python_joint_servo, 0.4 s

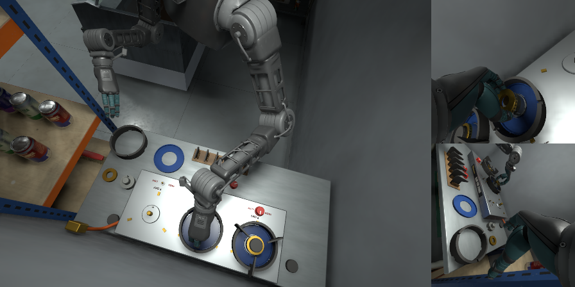R joints 0 10 -22 130 27 -78 -46, 433 -47 214, 41 2 -91, 30 94 15, 96, tips 15 -12 123, 21 106 124, 4 106 125, -13 107 122. L joints -3 38 10 106 16 -78 29, 488 513 146, -7 8 -99, -87 -50 2, 49, tips 13 -13 124, 24 -78 125, 6 -77 125, -10 -44 56. Torso joints 451. Base. Camera 500 552 917, -31 -27 -91, -72 70 4
right.servo_j([-0.008, 0.177, -0.376, 2.272, 0.479, -1.353, -0.809])
right.gripper.move(0.096)
right.move_thumb(0.015, -0.012, 0.123)
right.move_index(0.021, 0.106, 0.124)
right.move_middle(0.004, 0.106, 0.125)
right.move_ring(-0.013, 0.107, 0.122)
left.servo_j([-0.047, 0.655, 0.177, 1.850, 0.280, -1.356, 0.509])
left.gripper.move(0.049)
left.move_thumb(0.013, -0.013, 0.124)
left.move_index(0.024, -0.078, 0.125)
left.move_middle(0.006, -0.077, 0.125)
left.move_ring(-0.010, -0.044, 0.056)
torso.move(0.451)
base.move(0.000, 0.000, 0.000)

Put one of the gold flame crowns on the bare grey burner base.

left.servo_j([-0.052, 0.650, 0.177, 1.845, 0.266, -1.329, 0.514])
left.gripper.move(0.035)
left.move_thumb(0.017, -0.050, 0.114)
left.move_index(0.022, -0.058, 0.121)
left.move_middle(0.005, -0.058, 0.119)
left.move_ring(-0.010, -0.044, 0.055)
